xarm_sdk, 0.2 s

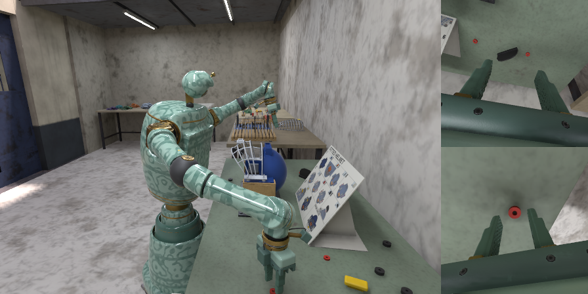R 609 -488 795, 0 0 -100, 70 -71 0, 38. L 462 361 1083, 25 5 -97, -26 97 -1, 63. Base. Camera 689 -1061 1327, -36 90 -26, 93 37 -2
right.set_servo_cartesian([608.8, -488.4, 794.7, 179.8, -0.2, 44.7])
right.set_gripper_position(292)
left.set_servo_cartesian([461.8, 361.4, 1082.6, -179.2, 15.1, -165.0])
left.set_gripper_position(484)
base.move(0.0, 0.0, 0.0)

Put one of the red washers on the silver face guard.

right.set_servo_cartesian([609.0, -488.4, 778.4, 179.8, -0.3, 44.7])
left.set_servo_cartesian([461.6, 361.4, 1082.8, -179.2, 15.1, -165.0])
base.move(0.0, -0.1, 0.0)
